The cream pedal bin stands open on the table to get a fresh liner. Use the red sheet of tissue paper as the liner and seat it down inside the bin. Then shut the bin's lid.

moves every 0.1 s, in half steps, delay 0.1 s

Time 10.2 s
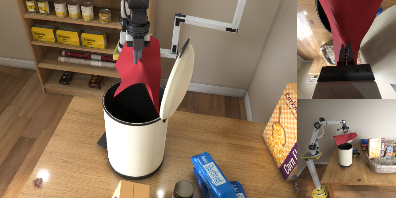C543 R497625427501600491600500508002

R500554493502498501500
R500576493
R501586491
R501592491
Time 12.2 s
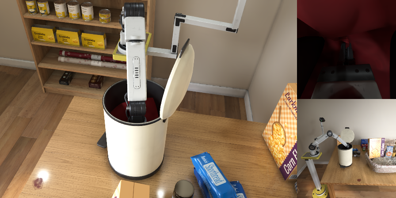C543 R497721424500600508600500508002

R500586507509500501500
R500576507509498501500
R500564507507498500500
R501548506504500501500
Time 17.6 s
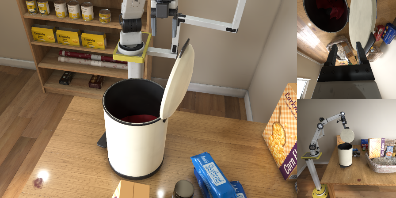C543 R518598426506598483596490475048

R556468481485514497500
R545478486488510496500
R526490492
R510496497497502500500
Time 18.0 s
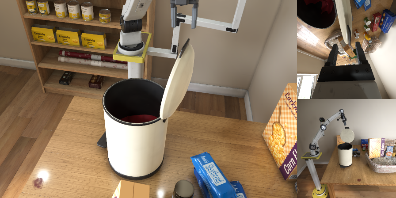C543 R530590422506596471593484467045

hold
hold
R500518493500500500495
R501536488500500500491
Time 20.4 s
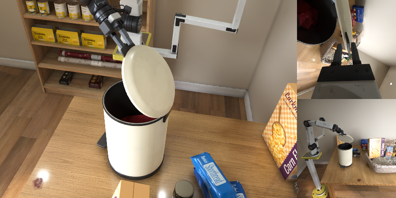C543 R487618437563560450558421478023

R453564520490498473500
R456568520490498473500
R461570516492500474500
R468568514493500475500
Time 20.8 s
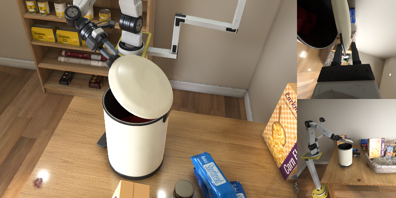C543 R477632442574541447540409485023

R475564511494498478500
R480558510492498480500
R485552507493498483500
R488548506493498483500
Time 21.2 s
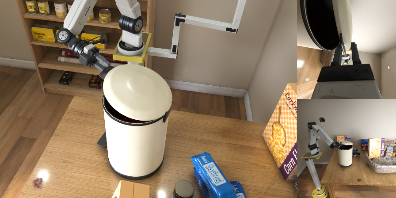C543 R471646445580525446523403490023

R489546505493500483500
R493542503493500483500
R494536501495500486500
R496528502495500489500
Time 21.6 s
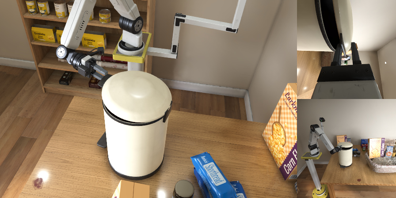C543 R469656446583511445510401496023

R497520500497500490500
R499516502497500493500
R500512500498500496500
R500508500498500496500
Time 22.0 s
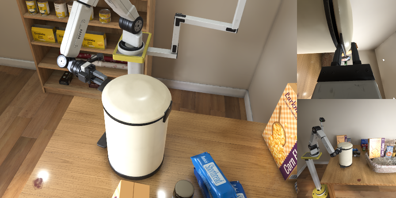C543 R468661446583504445503400499023

R500506500
R500506500500500497500
R500506500500500497500
R500506500500500497500
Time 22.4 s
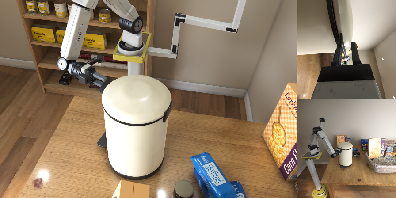C543 R468662446583501445501400500023

R500506500500500497500
R500506500
R500506500498500499500
R500506500498500496500
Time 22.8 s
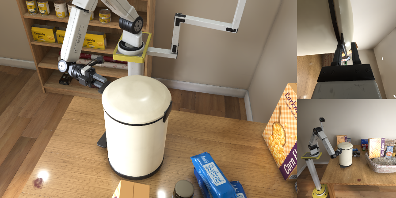C543 R468664446583499445499400500023

R500504500
R500502500
hold
hold
R486500509500500500506
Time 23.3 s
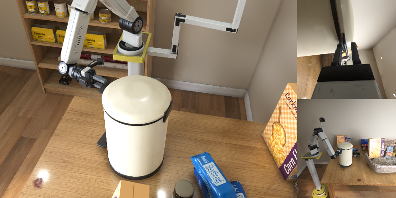C543 R468664446583497445497400501023

R470500520500500500520
R456498530
R445494534500500500516
R440490538
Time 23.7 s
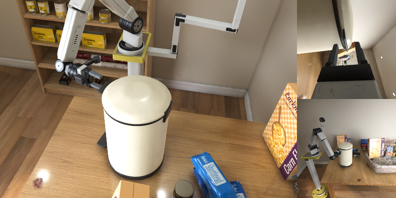C543 R462664450583497444497400501043

R440488538500498500509
R449488532
R462490525500500500500
R479496515
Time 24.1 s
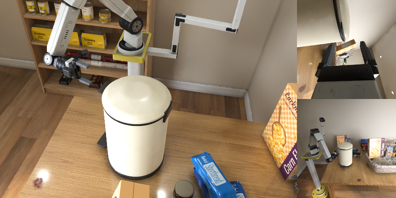C543 R450662458584497445497400501068

hold
R500500500
hold
hold
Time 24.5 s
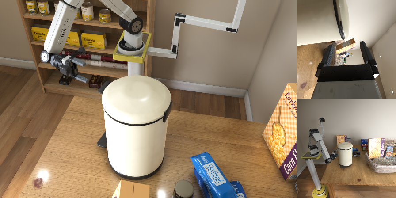C543 R447661460583497445497400501068

hold
hold
hold
hold
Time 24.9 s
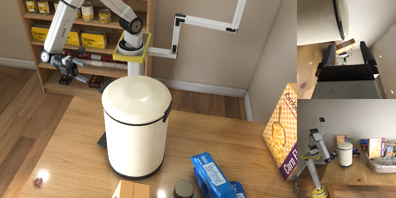C543 R447661460583497445497400501068

hold
hold
hold
hold
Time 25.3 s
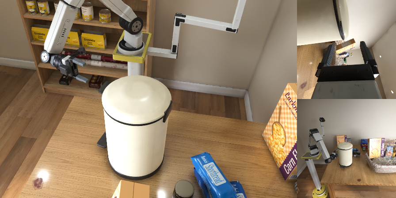C543 R447661460583497445497400501068

done
